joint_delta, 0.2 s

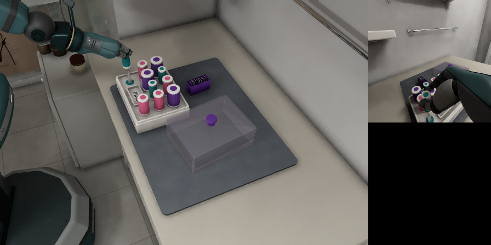R joints -5 -10 138 -5 60, 527 77 176, 46 56 -69, 78 -63 0, 10, tips 16 29 124, 16 63 126, 6 45 63. Torso joints 475. Base. Camera 562 -725 773, 12 64 -76, 99 -17 1

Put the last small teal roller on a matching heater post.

R500525513462500490t501511497i501489497m500500500 B500500500
